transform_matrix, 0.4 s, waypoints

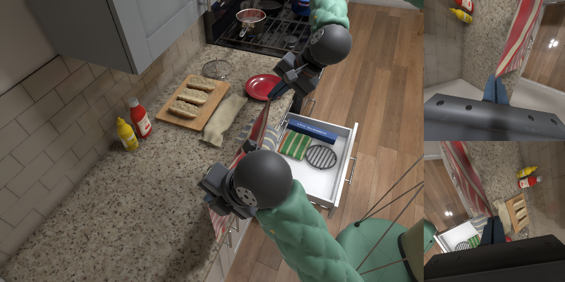R 715 -98 834, 53 -15 -83, 73 -41 54, 2. L 871 235 832, 47 -27 -84, -76 36 -54, 2. Base. Camera 805 517 1366, 11 -64 -76, -99 -7 -8
right matrix: 0.426 0.733 0.531 0.715 0.899 -0.412 -0.153 -0.098 0.107 0.542 -0.834 0.834; gripper: 0.002
left matrix: -0.449 -0.762 0.467 0.871 -0.892 0.358 -0.274 0.235 0.042 -0.540 -0.841 0.832; gripper: 0.002
base: 0.000 0.000 0.000

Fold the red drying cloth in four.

right matrix: 0.425 0.733 0.531 0.715 0.899 -0.410 -0.153 -0.098 0.105 0.542 -0.833 0.834; gripper: 0.000
left matrix: -0.448 -0.763 0.466 0.871 -0.893 0.357 -0.275 0.235 0.043 -0.539 -0.841 0.832; gripper: 0.000
